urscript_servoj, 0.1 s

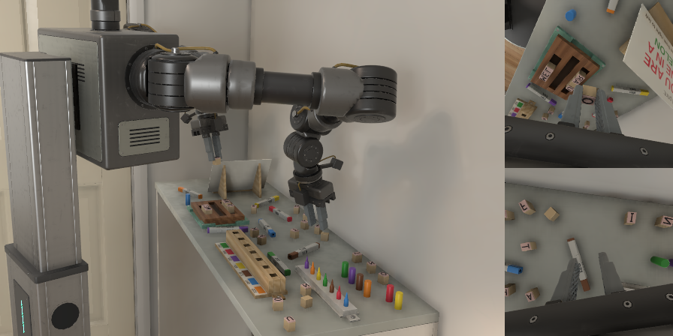R joints 89 43 -113 124 -66 -31 -16, 472 -271 91, 32 2 -95, 5 -100 0, 29. L joints 98 40 -109 114 -60 2 81, 485 199 161, 4 -27 -96, 99 14 1, 19. Torso joints 826. Base. Camera -524 -1244 597, 61 75 -26, 78 -62 3
servoj([1.5594, 0.7460, -1.9689, 2.1589, -1.1432, -0.5394, -0.2800]) # right
rq_move(188) # right
servoj([1.7103, 0.6995, -1.8946, 1.9964, -1.0406, 0.0387, 1.4200]) # left
rq_move(211) # left
set_torso([0.826])
set_base([0.000, 0.000, 0.0000])

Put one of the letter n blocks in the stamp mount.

servoj([1.5489, 0.8745, -1.9774, 2.1119, -1.1247, -0.6053, -0.2365]) # right
servoj([1.6036, 0.6238, -1.9268, 2.0611, -0.9979, -0.0346, 1.2064]) # left
rq_move(237) # left
set_base([0.000, 0.000, -0.0004])
